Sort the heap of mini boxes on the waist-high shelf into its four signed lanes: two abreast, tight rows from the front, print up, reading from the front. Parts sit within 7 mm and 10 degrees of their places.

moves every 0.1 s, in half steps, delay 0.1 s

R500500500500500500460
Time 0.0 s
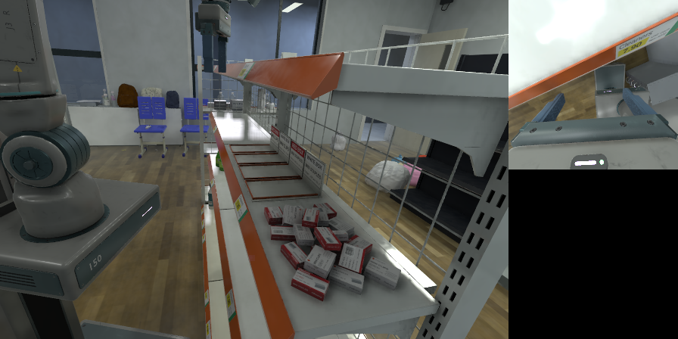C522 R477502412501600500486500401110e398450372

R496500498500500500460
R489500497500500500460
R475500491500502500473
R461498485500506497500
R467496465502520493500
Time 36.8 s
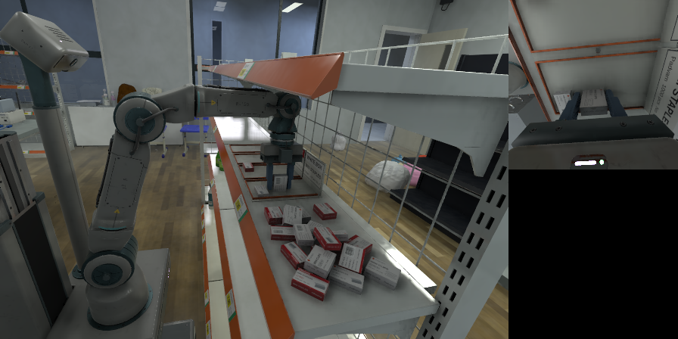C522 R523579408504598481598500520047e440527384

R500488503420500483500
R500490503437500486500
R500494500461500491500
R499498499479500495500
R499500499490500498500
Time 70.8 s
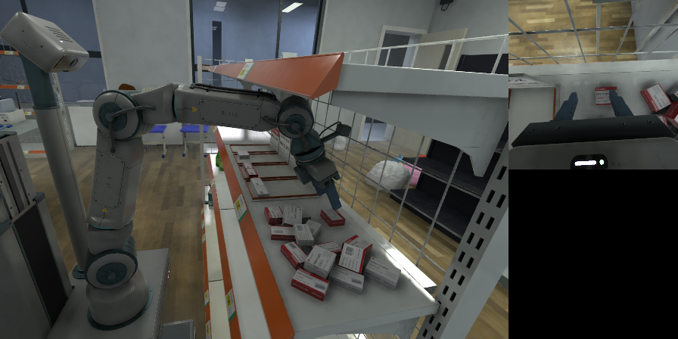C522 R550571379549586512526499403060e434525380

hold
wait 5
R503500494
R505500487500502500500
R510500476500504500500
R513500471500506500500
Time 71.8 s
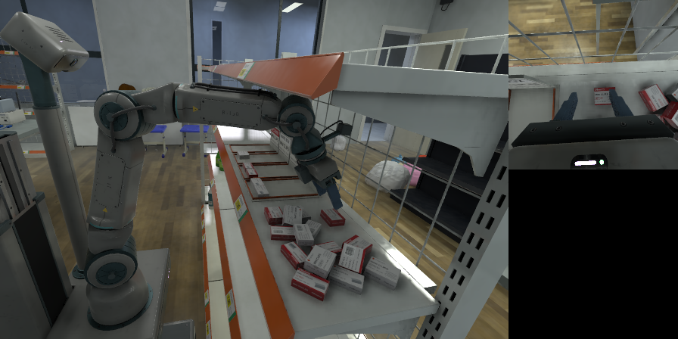C522 R551570378549586512525499403060e435525380

R513500473
R507500482500502500500
hold
R501500499
hold
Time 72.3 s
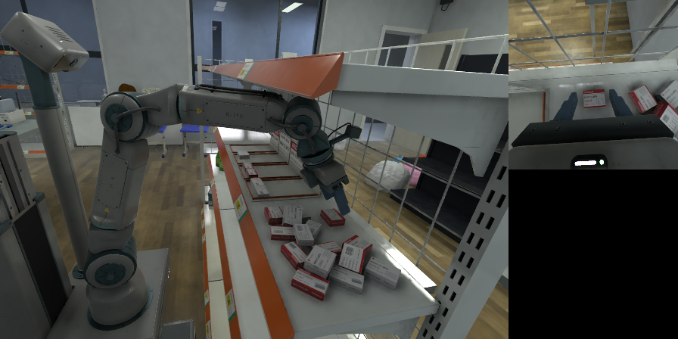C522 R553570373549586511522500403060e437526380

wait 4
R500504500
R500510500
R500518500500502500500
R499526499
R499528499
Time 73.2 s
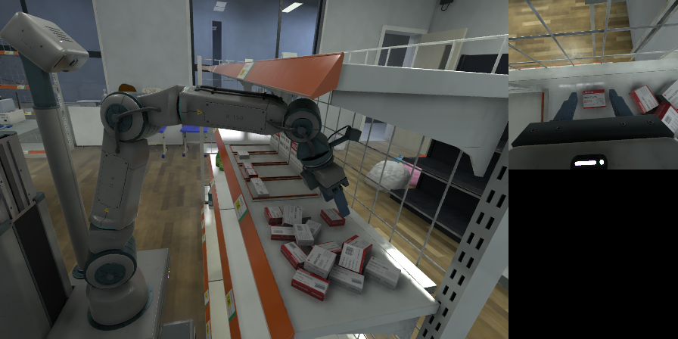C522 R553572373549586511522500402060e437526380

R500526500
R500520500
R500512500
R500506500
hold
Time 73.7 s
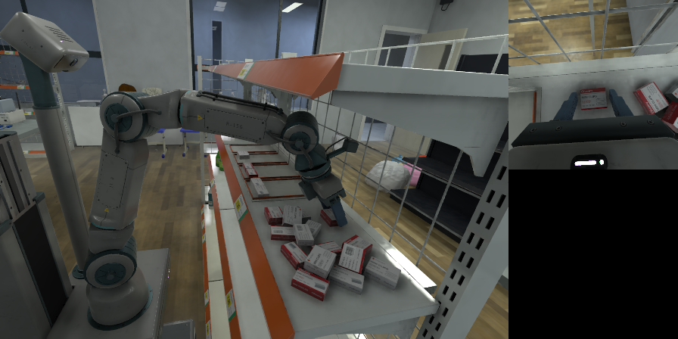C522 R553578373549586511522500402060e437526380

hold
hold
R500500500500500500479
hold
hold
hold
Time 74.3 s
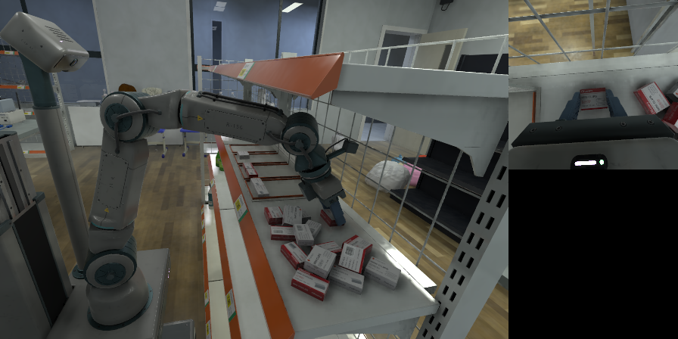C522 R553578373549586510522500402047e437526380

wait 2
R500492500
R499482501
R494470508
R487468524
R475476552
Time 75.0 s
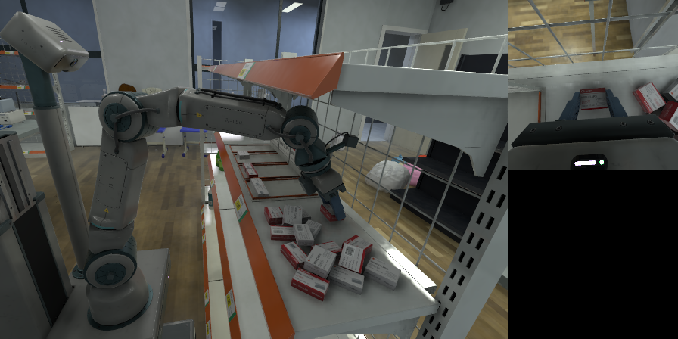C522 R552574374549586511521500402047e437526380

R462488578
R450496604
R442496616501500501500
R438496623
R436496625
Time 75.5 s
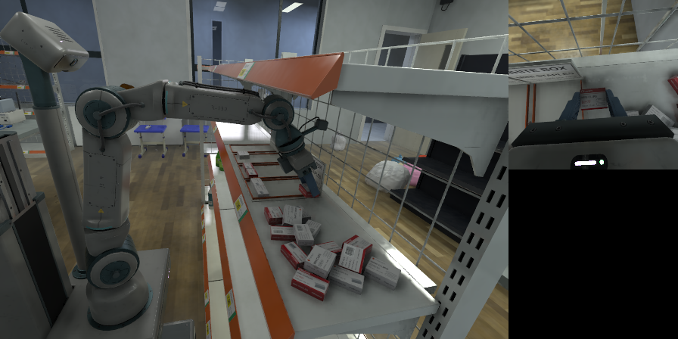C522 R541571398549586511521500402047e426524378

R438496626
R438498626
R439498625
R439496625500500500500
R439496625
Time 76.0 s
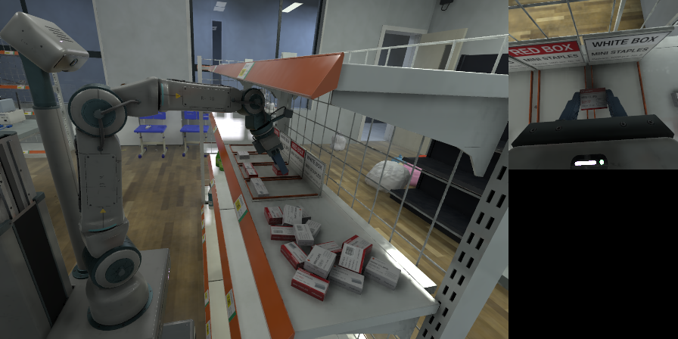C522 R525571430549586511521500402047e421523378

R438496626
R438498623
R439498625
R439496625
R438498626e513514568
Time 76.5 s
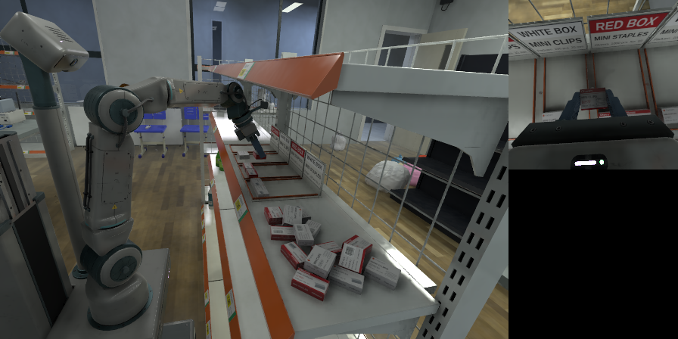C522 R510570462549586511521500402047e424524387

R436498625
R436498625500500500500
R442500622
R444504618
R450504601
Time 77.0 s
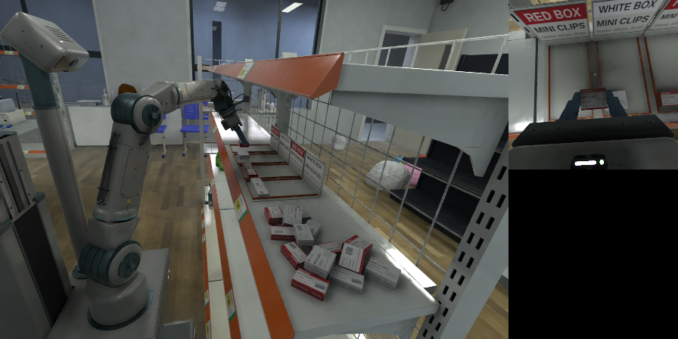C522 R493570497549587510521500402047e428532412

R460504580
R475504552
R488502528
R496500510
hold
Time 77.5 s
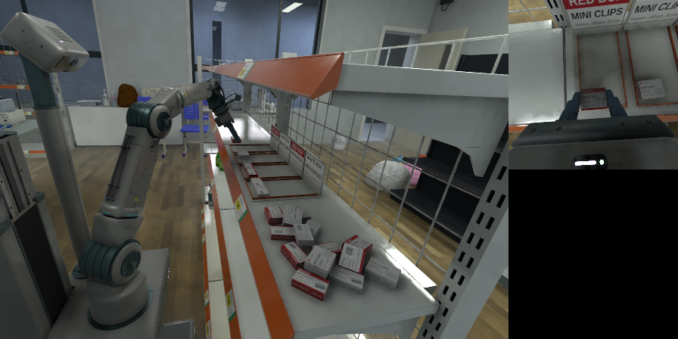C522 R487570509549586511521500402047e428537422

hold
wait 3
R499498499500502500500
hold
R500500500
hold
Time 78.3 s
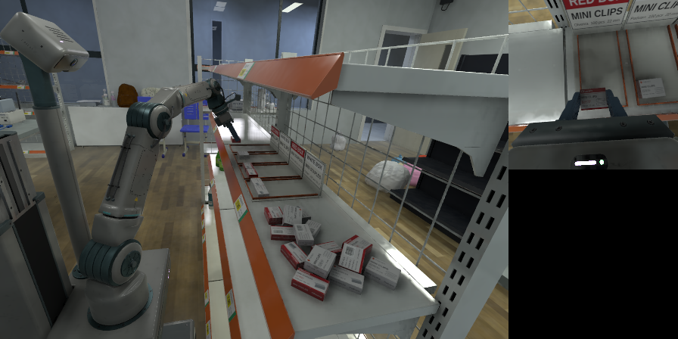C522 R486570509549586510520500402047e428537422

hold
hold
R500512500500498500500
R500524500
R500528500
R499522501
